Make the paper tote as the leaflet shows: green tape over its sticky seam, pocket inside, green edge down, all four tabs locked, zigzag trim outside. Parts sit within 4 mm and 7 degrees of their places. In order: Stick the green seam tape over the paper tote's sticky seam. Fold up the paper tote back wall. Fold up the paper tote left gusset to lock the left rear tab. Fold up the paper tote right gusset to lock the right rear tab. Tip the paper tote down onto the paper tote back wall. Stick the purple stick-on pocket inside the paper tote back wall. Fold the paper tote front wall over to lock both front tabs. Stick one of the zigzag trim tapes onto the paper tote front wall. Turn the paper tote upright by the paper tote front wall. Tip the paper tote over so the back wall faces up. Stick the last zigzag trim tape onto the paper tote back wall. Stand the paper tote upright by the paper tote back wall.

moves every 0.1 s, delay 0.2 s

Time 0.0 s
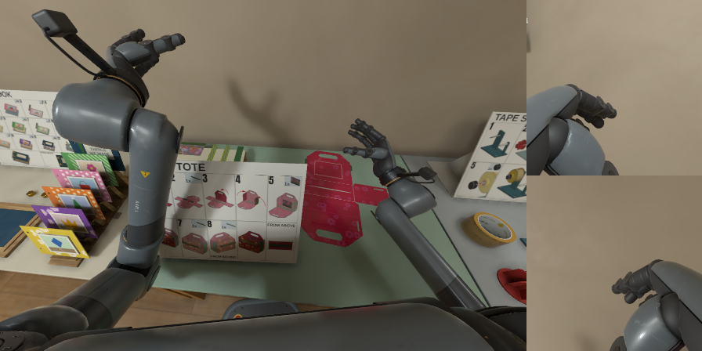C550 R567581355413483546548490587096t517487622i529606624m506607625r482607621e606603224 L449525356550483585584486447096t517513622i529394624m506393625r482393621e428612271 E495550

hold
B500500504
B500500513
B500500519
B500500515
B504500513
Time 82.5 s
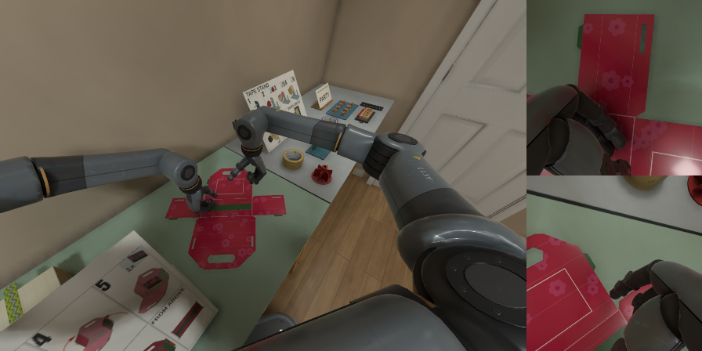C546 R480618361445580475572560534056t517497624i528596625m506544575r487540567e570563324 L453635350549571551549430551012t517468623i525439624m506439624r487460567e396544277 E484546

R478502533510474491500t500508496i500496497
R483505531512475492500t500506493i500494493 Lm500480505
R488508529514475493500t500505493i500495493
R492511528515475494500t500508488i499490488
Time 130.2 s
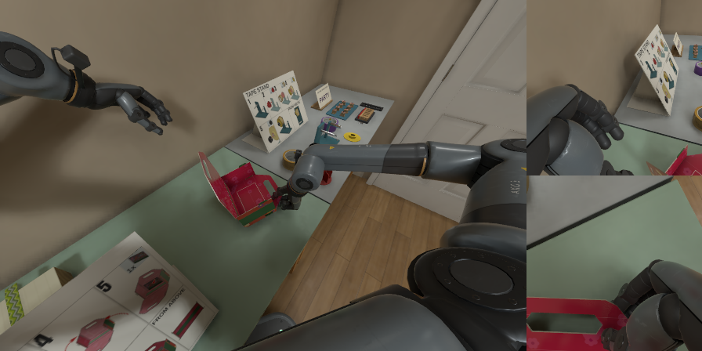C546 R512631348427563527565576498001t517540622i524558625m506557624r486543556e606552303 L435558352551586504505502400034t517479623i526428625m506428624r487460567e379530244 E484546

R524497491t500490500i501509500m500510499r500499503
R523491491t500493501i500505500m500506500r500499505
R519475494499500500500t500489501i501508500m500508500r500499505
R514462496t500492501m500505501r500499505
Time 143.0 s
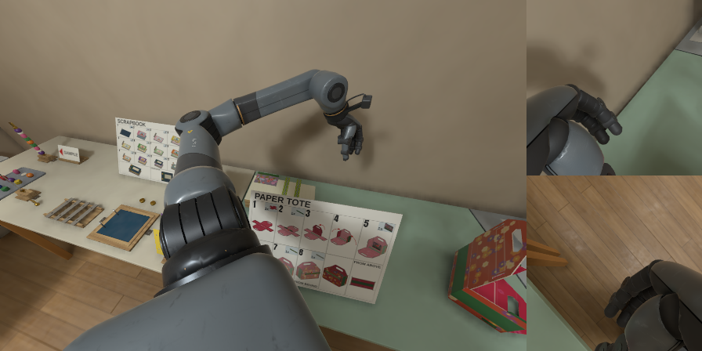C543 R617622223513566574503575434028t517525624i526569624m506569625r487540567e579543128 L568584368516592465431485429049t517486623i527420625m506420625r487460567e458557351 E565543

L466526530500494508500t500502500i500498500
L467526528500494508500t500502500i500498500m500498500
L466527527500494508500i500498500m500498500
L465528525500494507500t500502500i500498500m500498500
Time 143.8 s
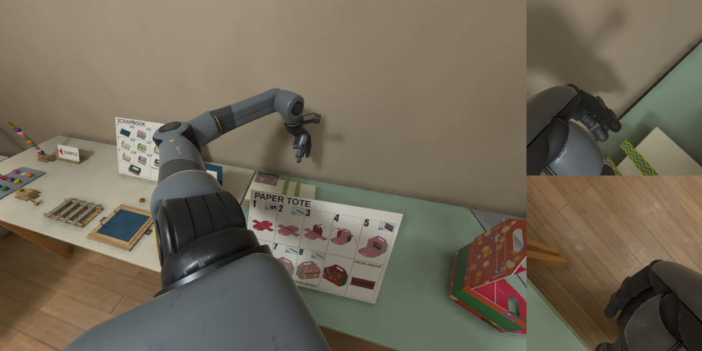C543 R617621223513566574503575434028t517525624i526569624m506569625r487540567e579541129 L537606393503594466453472416058t516490623i527416625m506416624r487460567e447562345 E565543

L465530523500494507500t500502500m500498500
L465530523500494507500t500502500i500498500m500498500
L465529523500494508500t501502500i500498500m500498500
L468527521500494507500
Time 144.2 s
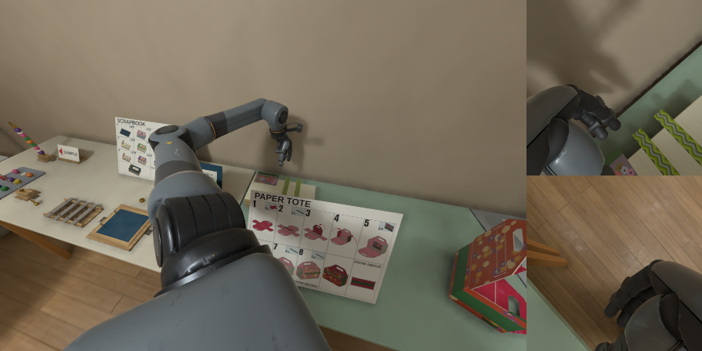C543 R617621223513566574503575434028t517525624i526569624m506569625r487540567e579541129 L521620403496594465464466413062t516492623i527414625m506413624r487460567e444563344 E565543

L480517513500497504500
Lt500501500
hold
hold
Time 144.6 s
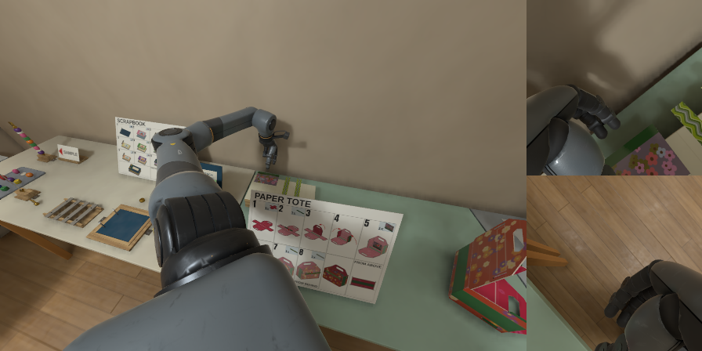C543 R617621223513566574503575434028t517525624i526569624m506569625r487540567e579541128 L508631412490593464474462411066t517494623i527412625m506412624r487460567e445565344 E565543

hold
hold
L500500501
hold
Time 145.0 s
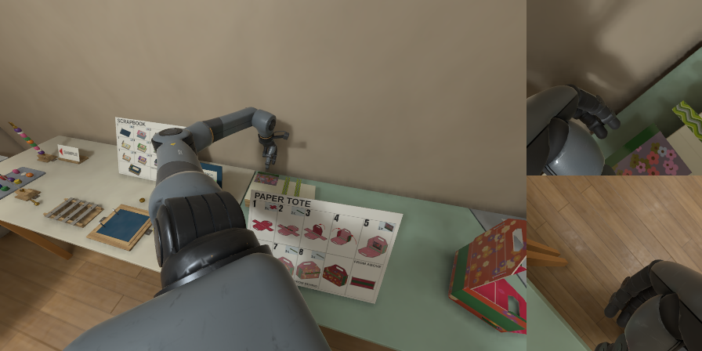C543 R617621223513566574503575434028t517525624i526569624m506569625r487540567e579541129 L508631412490593464474463411067t517495623i527412625m506412624r487460567e445565344 E565543

hold
L501500500
hold
hold
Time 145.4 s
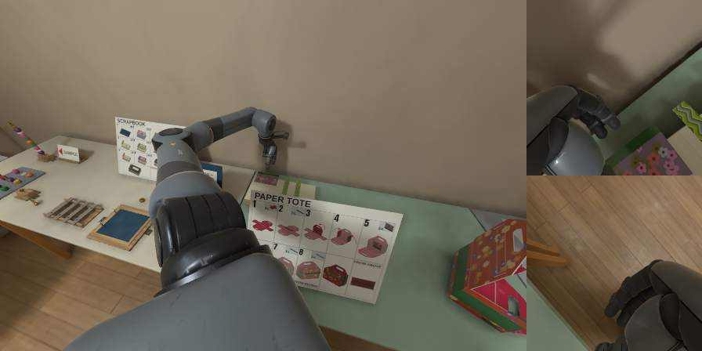C543 R617621223513566574503575434028t517525624i526569624m506569625r487540567e579541129 L508631412490593464474463411067t517495623i527412625m506412624r487460567e445565344 E565543

L498510495500498500500
L496520491500497501500
L497524493e498512496
L499524498
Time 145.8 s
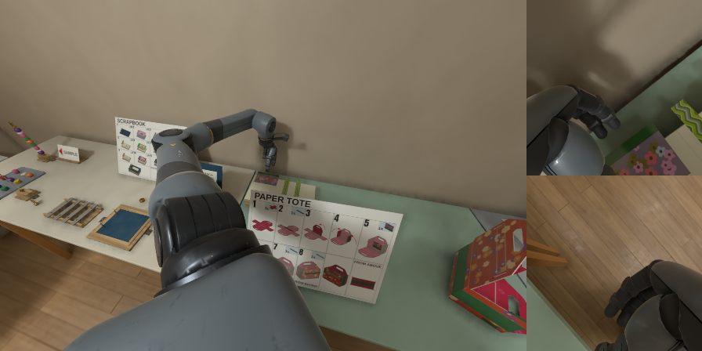C543 R617621223513566574503575434028t517525624i526569624m506569625r487540567e579541129 L507634411490593464476462410067t517495623i527412625m506412624r487460567e445565344 E565543

L500524502
L500522503
L501518501
L500514498
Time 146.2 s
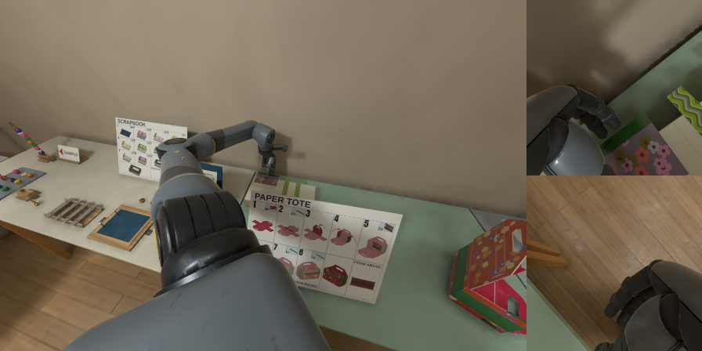C543 R617622223513566574503575434028t517525624i526569624m506569625r487540567e579542129 L507645410490593464477462410067t517495623i527412625m506412624r487460567e446571343 E565543

L498507494
L497502490
L497500489
L497499490t500497500i500502500m500503500
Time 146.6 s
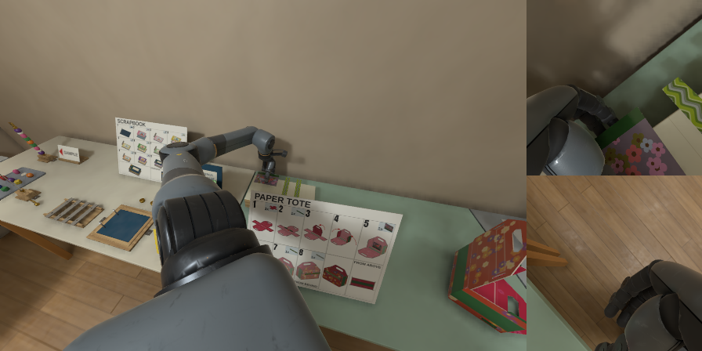C543 R617622223513566574503575434028t517525624i526569624m506569625r487540567e579542129 L506650408490593464477462410067t517495623i527412625m506412624r487460567e446574343 E565543

L499496495t500496500i500501500m500502500
L500494500t500492500i500504500m500503500r500500498
L501493502t500489500i500505500m500505500r500500497
L500493502t500499500i500502500m500502500r500500501
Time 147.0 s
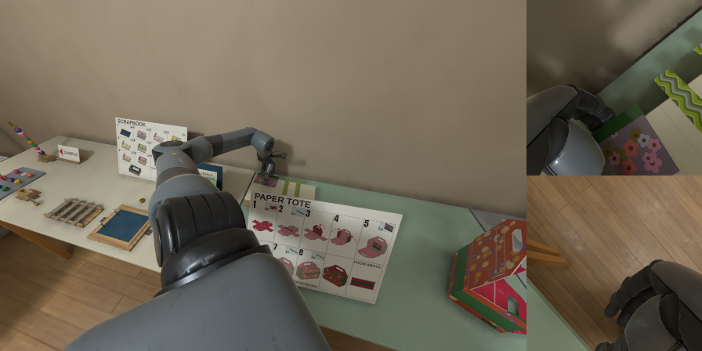C543 R617622223513566574503575434028t517525624i526569624m506569625r487540567e579542129 L506649406490593464477463410062t517492623i527413625m506414624r487460567e443572341 E565543

L500494502t500499500i500505500m500504500r500500502
L500494502t500498500i500502500m500502500r500500501
L501494502t500499500r500500501
L501494502t500496500i500505500m500505500
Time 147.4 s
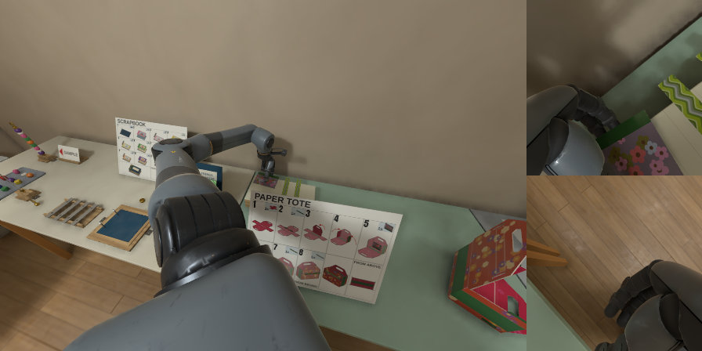C543 R617622223513566574503575434028t517525624i526569624m506569625r487540567e579542129 L506646406490593464477462410053t517487624i527418625m506418625r487460567e443570342 E565543

L500494501t500496500
L500495501i500505500m500505500
L500495500t500497500i500505500m500505500
L500494500t500497500i500505500m500505500
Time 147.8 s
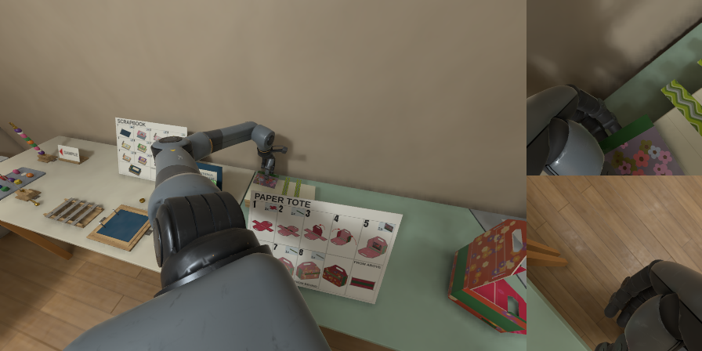C543 R617622223513566574503575434028t517525624i526569624m506569625r487540567e579542129 L506644407490593464477462410043t517482624i526423625m506423625r487460567e443569342 E565543

L500495500t500497500i500505500m500505500
L500495500t500496500i500505500m500505500
L500495500t500496500i500505500m500505500
L500496500t500496500i499505500m500505500
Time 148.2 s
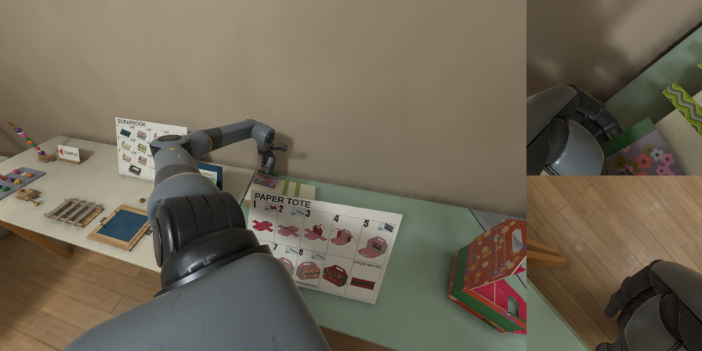C543 R617622223513566574503575434028t517525624i526569624m506569625r487540567e579542129 L506641407490593464477462410034t517479624i526429625m506429625r487460567e443568342 E565543

L500496500t500496500i499505500m500505500
L500496499t500496500i499505500m500505500
L500496499t500496500i500505500m500505500
L499496499t499493500i499506500m500505500
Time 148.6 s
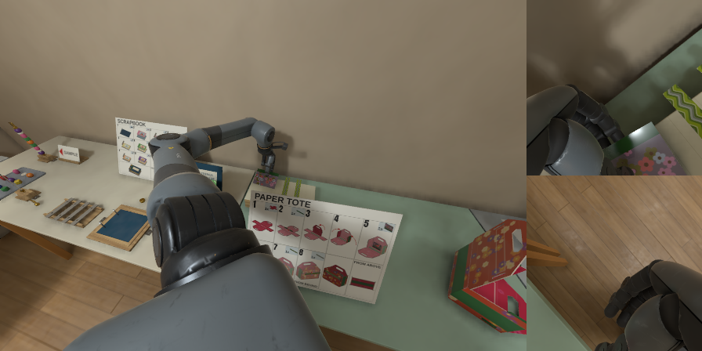C543 R617622223513566574503575434028t517525624i526569624m506569625r487540567e579542129 L506639407490593464477463410023t517474624i525435625m506435625r487460567e443567342 E565543

L499496499t499495500m500505500
L500496499t500495500i499506500m500505500
L500496498t500495500i499506500m500505500e497501498
L500497498t500495500i499506500m500505500
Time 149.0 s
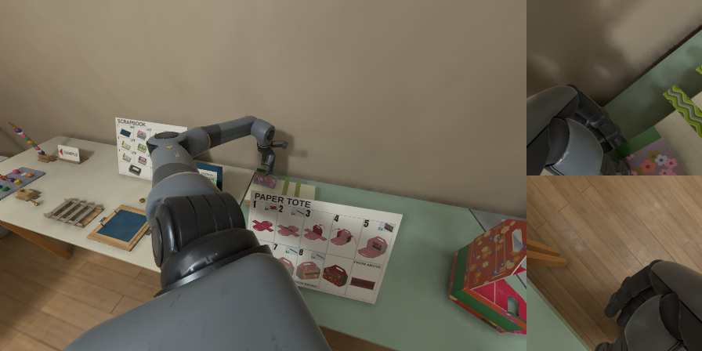C543 R617622223513566574503575434028t517525624i526569624m506569625r487540567e579542129 L506638407490593464477463410011t517468624i525441625m506441625r487460567e442566342 E565543

Lt500495500i500505500m500505500
L500499500t500495500m500504500
Lt500498500i500503499m500501500
Lt501495498i500504498m500502498r500500499
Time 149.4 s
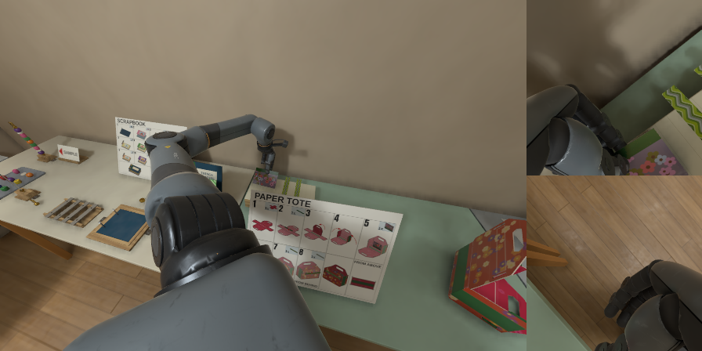C543 R617621223513566574503575434028t517525624i526569624m506569625r487540567e579541129 L506636406490593464477462410000t517463624i524447626m506447625r487460567e442566342 E565543

Lt501491497i500505498m500504497r500500497
Lt501489496i500506498m500505497
L500498500r500500497
L499491498m500505498r500500497
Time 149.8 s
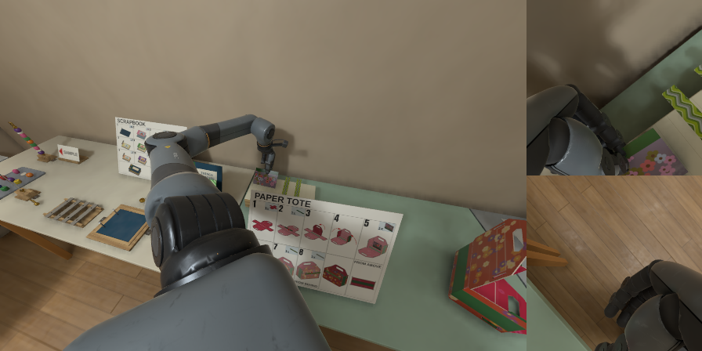C543 R617621223513566574503575434028t517525624i526569624m506569625r487540567e579541129 L506636406490593464477462410000t517462624i524449625m506447624r487460565e441566342 E565543

L498482495r500500497
L497474489r500500497
L496469484
L495466480r500500497
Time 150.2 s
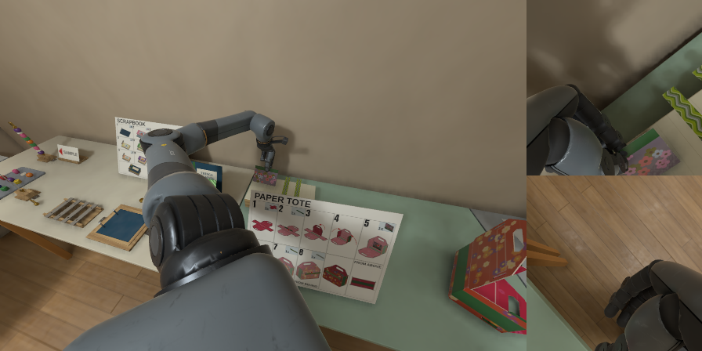C543 R617621223513566574503575434028t517525624i526569624m506569625r487540567e579541128 L505631405490593464477463410000t516461623i524449625m506449624r487460562e440563341 E565543

L494466480
L496479487
L499493496r500499498
hold
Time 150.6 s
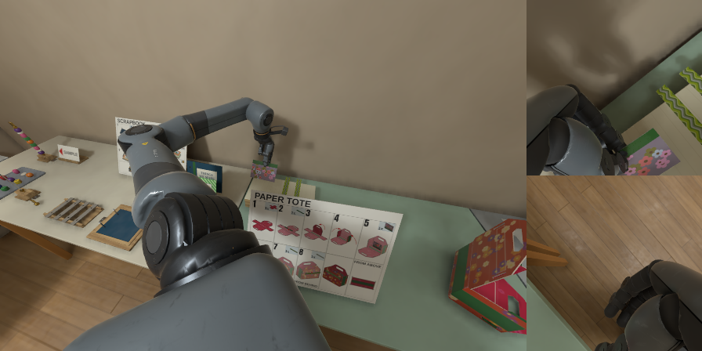C543 R617621223513566574503575434028t517525624i526569624m506569625r487540567e579541129 L503616397490593465477463410000t516461623i524449625m506449624r487460558e433559337 E565543

hold
Lr500498499
hold
hold
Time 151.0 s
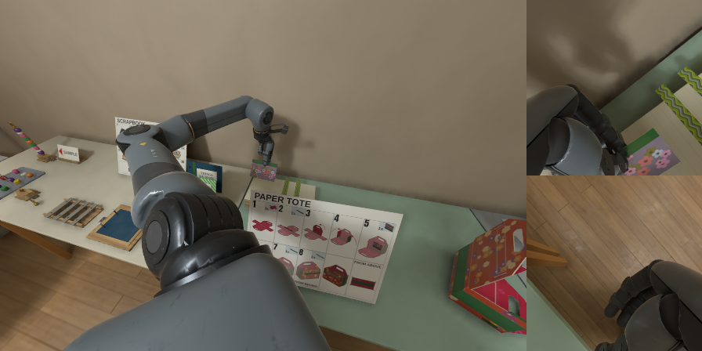C543 R617621223513566574503575434028t517525624i526569624m506569625r487540567e579541128 L503616396490593464477462410000t516461623i524449625m506449624r487459557e433559336 E565543

L500500499
hold
hold
hold
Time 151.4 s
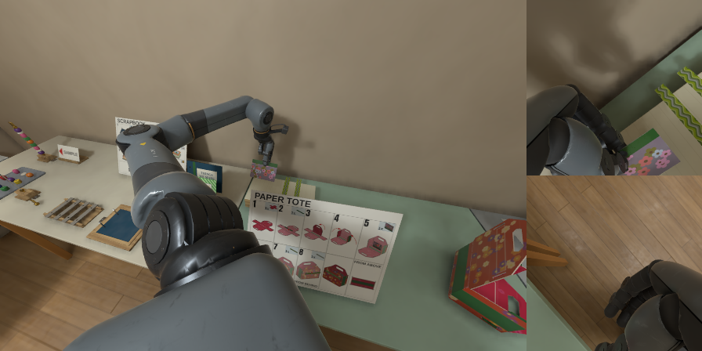C543 R617621223513566574503575434028t517525624i526569624m506569625r487540567e579541129 L503616396490593464477463410000t516461623i524449625m506449624r486457556e433559336 E565543

L499499499
R500496500e500496500 L499496499e499499499
R500489500e500489500 L500489500e500492499
R500481500e500482500 L501482500e500483500
R500476500e499479499 L500477500e500479500
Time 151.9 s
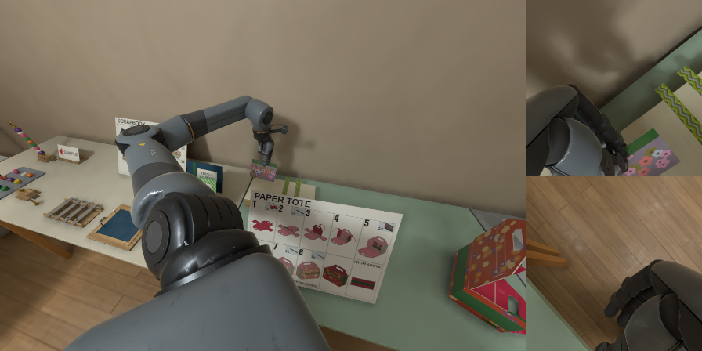C543 R617621223513566574503575434028t517525624i526569624m506569625r487540567e579541129 L503616396490593464477463410000t516461623i524449625m506449624r486457556e432559336 E565543

R500476499e499479499 L500476500e499480500
R499477499e499478500 L500476500e499479500
R500481500e500480500 L500480500e499480500
R500483501e501482500 L500483500e499482499
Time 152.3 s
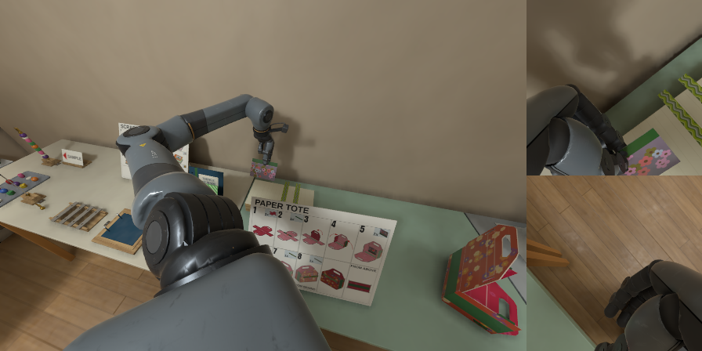C543 R617620223513566574503575434028t517525624i526569624m506569625r487540567e579541128 L503615396490593464477463410000t516461623i524449625m506449624r486457556e433559336 E565543

R500481500e501481500 L500481500e499481499
R500478500e500478500 L500478500e499478500
R500480500e500480500 L500480499e500479500
R500485500e501483500 L500485499e500482500
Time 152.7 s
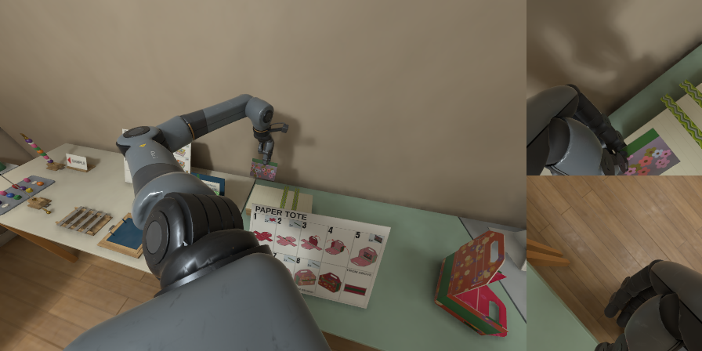C543 R617620223513566574503575434028t517525624i526569624m506569625r487540567e579541128 L503615396490593464477463410000t516461623i524449625m506449624r486457556e433560336 E565543

R500491500e502487501 L500491500e500486500
hold
hold
hold
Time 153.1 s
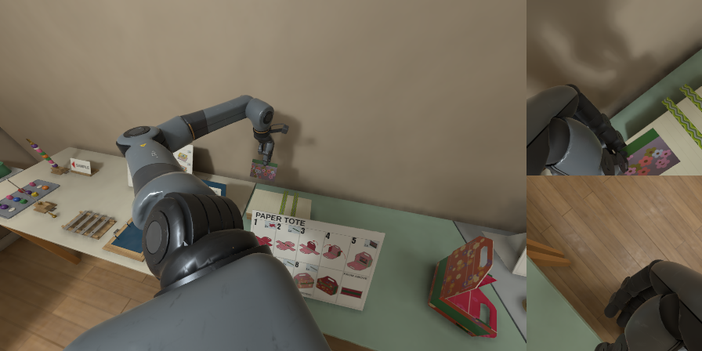C543 R617621223513566574503575434028t517525624i526569624m506569625r487540567e579542129 L503616396490593464477463410000t516461623i524449625m506449624r486457556e433560336 E565543

hold
hold
R487499503505491504500 L505488483491497495500
R474500508510483508500 L510477466482494491500
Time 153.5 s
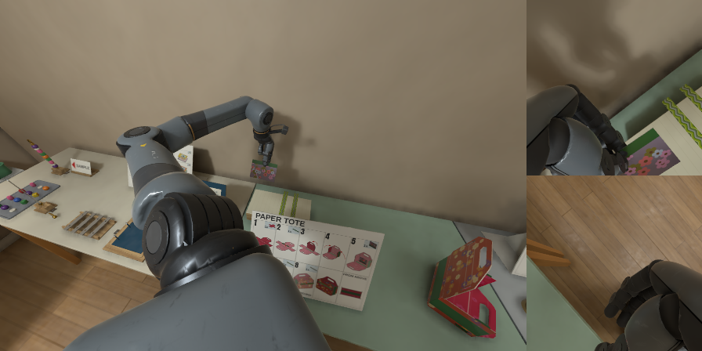C543 R617621223513566574503575434028t517525624i526569624m506569625r487540567e579542129 L503616396490593464477462410000t516461623i524449625m506449624r486457556e433560336 E565543

R469500509513482508500 L511474460479493490500
R467499510514483507500 L511473459479493489500
R463499512517487505500 L511473459479493489500
R463499512517492503500 L512475460478494489500
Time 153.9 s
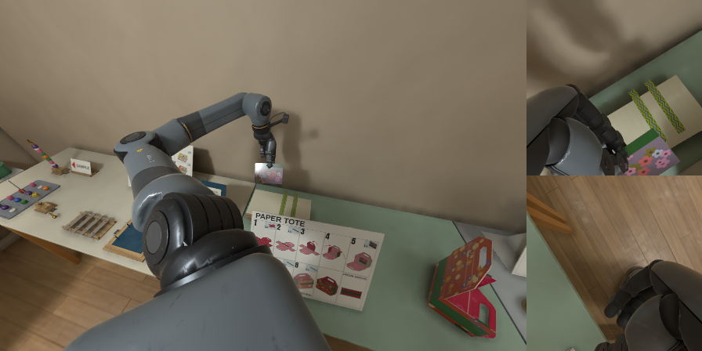C543 R605621227488554583508584447028t517525624i526569624m506569625r487540567e576541126 L508607382506581442478444420000t516461623i524449625m506449624r486457556e431562334 E565543

R477499507511496502500 L513476459477494489500
R492500502 L514478457478494489500
L516483456478493490500
L519487455478493490500t502489497m500503499
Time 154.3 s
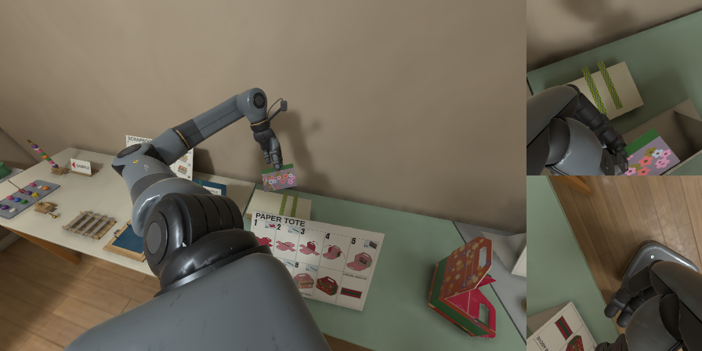C543 R593620231477537590510593464028t517525624i526569624m506569625r487540567e572540124 L514595363524557421474426438000t516461623i524449625m506449624r486457556e429568331 E565543

L521492454478494489500e495522484
L522497454480494490500
L524501455485496496500
L526503455491498501500
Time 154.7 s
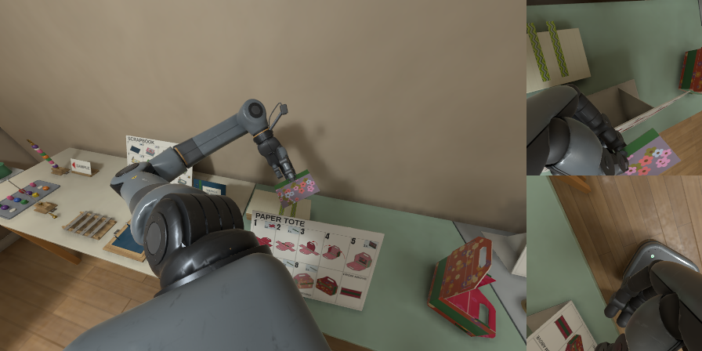C543 R593620231477537590509593465028t517525624i526569624m506569625r487540567e571540124 L523590343539525411466414461000t517461624i524449625m506448625r486457556e426577325 E565543

L528506456495499505500
L529509456497500507500
L529511457498501508500e513490520
L528513459499501507500e516488523
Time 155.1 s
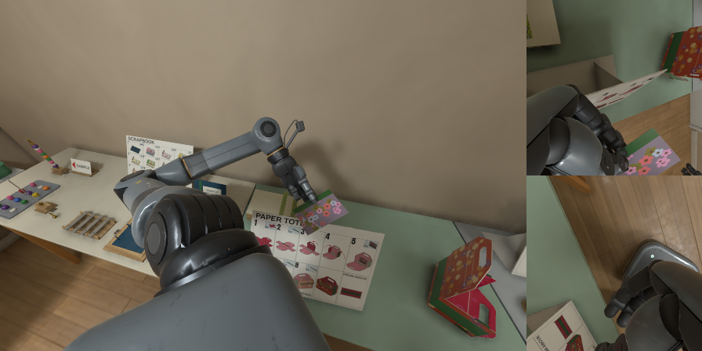C543 R593620231477537590509593464028t517525624i526569624m506569625r487540567e572540124 L535591323541515410470409471000t517461624i524449625m506448625r486457556e427582323 E565543

L528516460499501507500
L529518461499500507500
L530520461499500507500
L530521463499500507500
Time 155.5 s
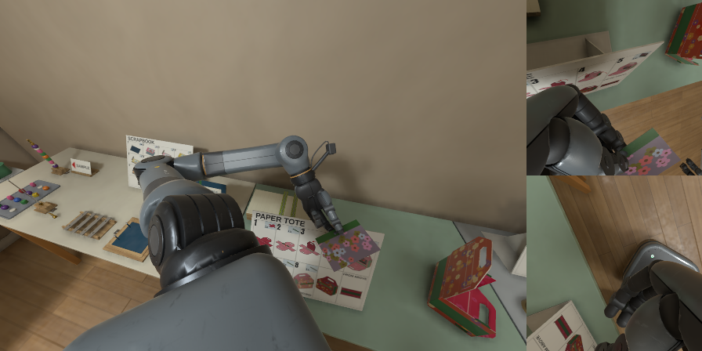C543 R593620231477537590509593464028t517525624i526569624m506569625r487540567e572540124 L548597305538517409479406474000t517461624i524449625m506448625r486457556e434577333 E565543

L529521463500501507500
L529521463500501506500
L530521464499500506500
L530521463499500507500
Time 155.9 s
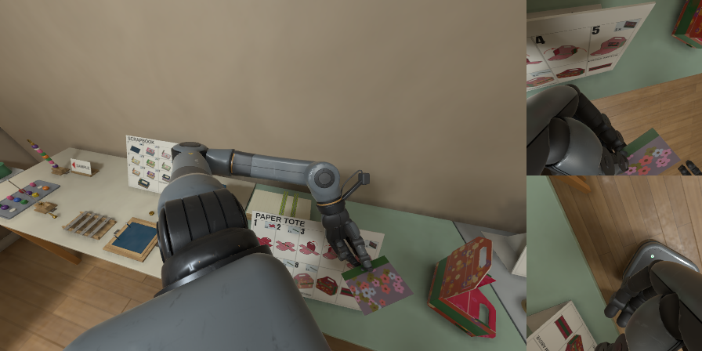C543 R593620231477537590509593464028t517525624i526569624m506569625r487540567e571539124 L560606288534519408489404476000t517461624i524449625m506448625r486457556e451575345 E565543

L530521462500500507500
L530521462500501507500
L529521462500501506500e552528486
L527519464500500506500e546524483
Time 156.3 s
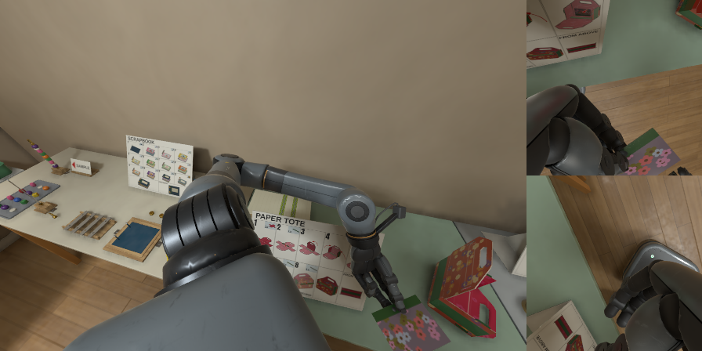C543 R593620231477537590509593464028t517525624i526569624m506569625r487540567e572539123 L574616271532520407498402479000t517461624i524449625m506448625r486457556e475586348 E565543

L516511478500500504500
hold
hold
L498500502
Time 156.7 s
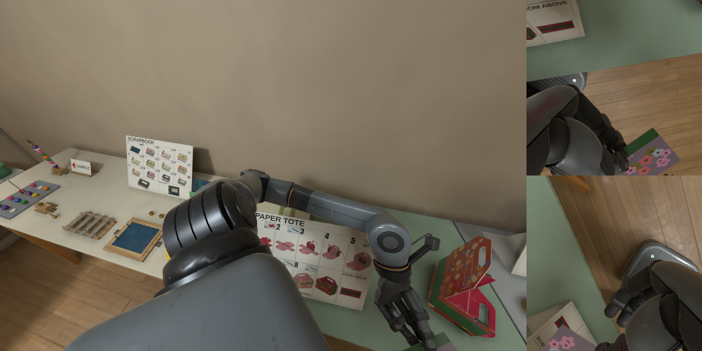C543 R593620231477537590509593465028t517525624i526569624m506569625r487540567e571540124 L583622259529521407505402480000t517461624i524449625m506448625r486457556e493596342 E565543

hold
hold
L501500500
L501500501
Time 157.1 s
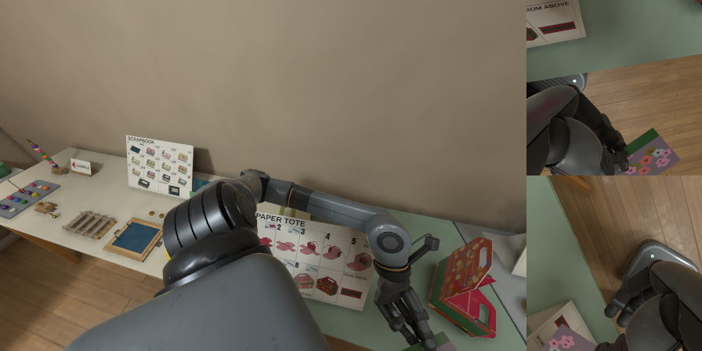C543 R593620231477537590509593464028t517525624i526569624m506569625r487540567e572540123 L583622259529521407505402479000t517461624i524449625m506448625r486457556e494596342 E565543

hold
hold
hold
hold
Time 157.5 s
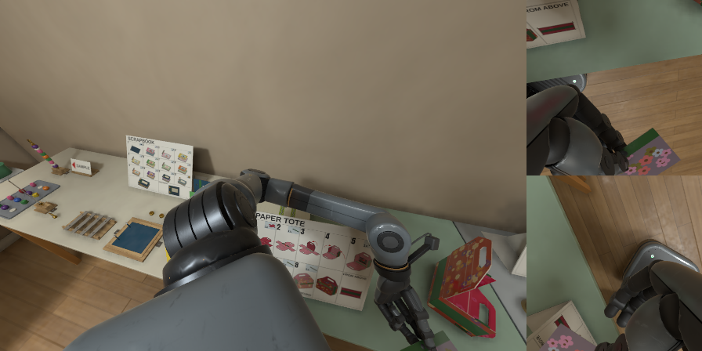C543 R593620231477537590509593465028t517525624i526569624m506569625r487540567e572540124 L583622260529521407505402479000t517461624i524449625m506448625r486457556e494596342 E565543

R503503510502499500500
R504505520504498499500t500502500i500499500m500498500
R502504523t500503499i500501500
R499502520t500507499i500498500m500497499r500500498
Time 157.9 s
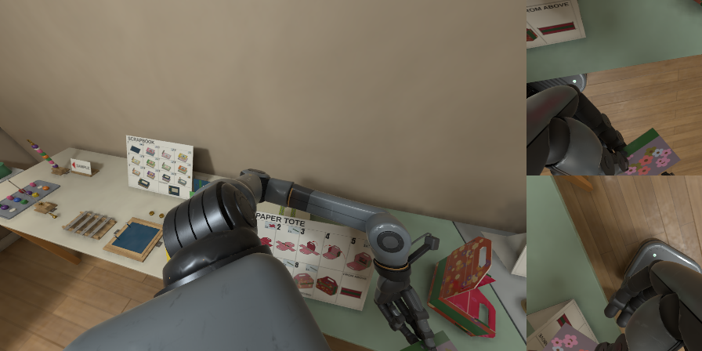C543 R594621234476535591510594467028t517525624i526569624m506569625r487540567e573541124 L583622260529521407505402479000t517461624i524449625m506448625r486457556e494596342 E565543

R497501517t500503500i500497500m500497500r500500501
R496500514r500500501
R497500507t500498500i500501500m500501500r500500501
Rt500503499i500499500m500498499r500500499 L500500499
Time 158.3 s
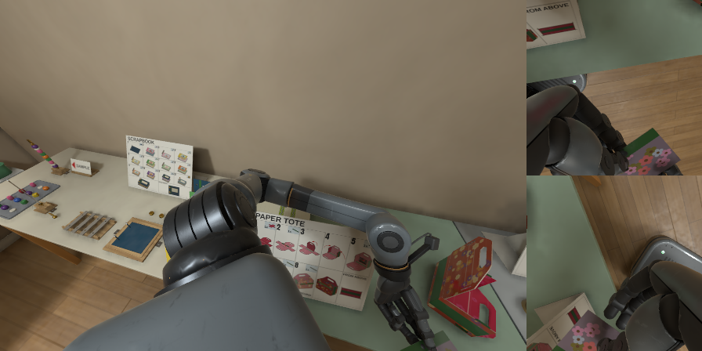C543 R593622242475534591511594468020t517530623i525567624m506565624r487540566e579548128 L583622260529521407505402479000t517461624i524449625m506448625r486457556e493596342 E565543

Rt500500501m500499500r500500499
Rt500501500i500500501m500499500
Rt500504499i500498499m500498499r500500499
Rt500503500i500496500m500497500r500500501
Rt500501500i500499500m500500501r500500501
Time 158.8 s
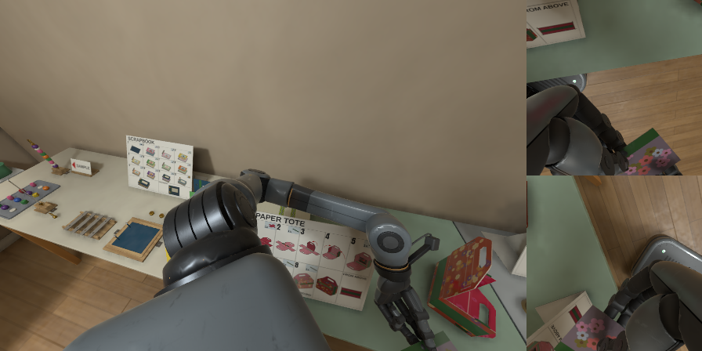C543 R593622244476534591511594468019t517530623i525566625m506564624r487540566e581549129 L583623260529521407505402479000t517461624i524449625m506448625r486457556e494596342 E565543

R500499501t500503499i500499500m500499500r500500499
Rt500500501i500498500m500499500r500500501
Rt500501500i500499500r500500499
Rt500498501r500500501
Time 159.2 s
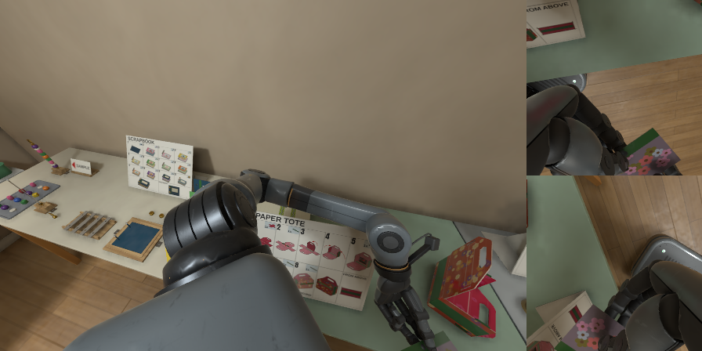C543 R593622244476534591511594468013t517534622i525564624m506562624r487540566e581549129 L583622260529521407505402479000t517461624i524449625m506448625r486457556e494596342 E565543

R499500500t500501500
Rt501505499i500498500m500498500r500500499
Rt500503500i500496500m500497500r500500501
Rr500500501
Rt500501500i500499500m500499500r500500501
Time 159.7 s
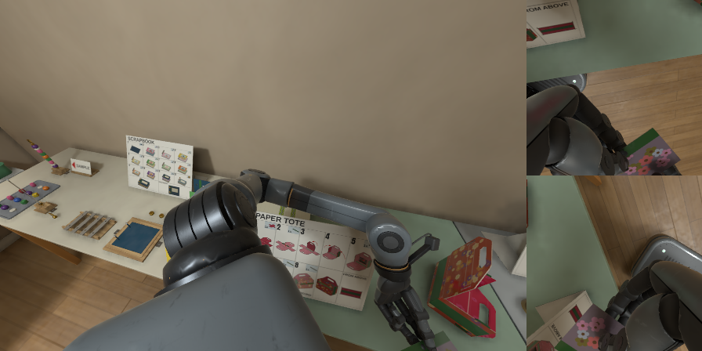C543 R592622244476534591511594468009t517536623i525562624m506561624r487540566e581549129 L583622260529521407505402479000t517461624i524449625m506448625r486457556e494596342 E565543

Rt500499500i500499500m500499500
R500500500t500502500r500500499
Rt500500501i500499500m500498500
Rt500503500i500496500m500496500
Rt500504500i500496500m500496500
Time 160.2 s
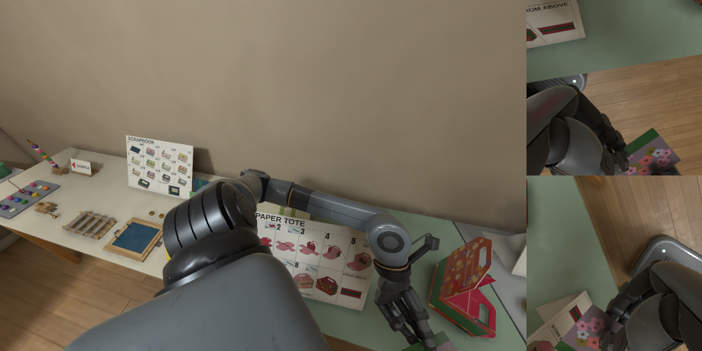C543 R592622244476534591511594468006t517536623i525559624m506558624r487540567e581549129 L583622260529521407505402479000t517461624i524449625m506448625r486457556e494596342 E565543

Rt500505500i500495500m500495500
Rt500504500i500495500m500496500
Rt500502499i500499499m500499499
Rt501506497i500498498m500498498r500500498
